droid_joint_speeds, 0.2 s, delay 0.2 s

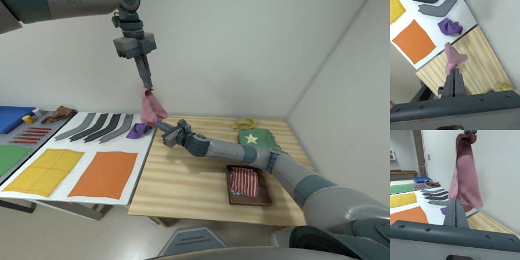R joints 45 23 -70 121 -6 -49 61, 610 120 219, 71 68 -16, 68 -73 -10, 2. L joints 119 24 -106 81 -64 91 107, 655 126 396, 0 0 -100, 79 -61 0, 2. Torso joints 734. Base. Camera 136 -9 659, 68 -8 -73, -11 -99 0

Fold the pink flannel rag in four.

[0.22, -0.06, 0.00, 0.22, 0.56, -0.62, 0.03, 0.98, -0.02, 0.01, -0.04, -0.01, -0.01, -0.03, 0.15, 0.98, 0.000, 0.000, 0.000, 0.00]
